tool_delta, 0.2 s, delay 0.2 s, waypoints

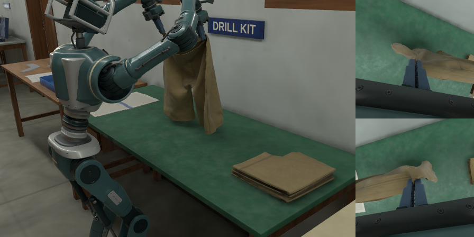R 97 221 1605, 26 92 31, 61 9 -78, 4. L -87 218 1845, 39 92 9, 62 -19 -76, 3. Base. Camera 1519, -1 35 94, 100 4 0

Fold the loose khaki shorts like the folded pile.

R515502505501502499496 L478515492500500500499 B499500500
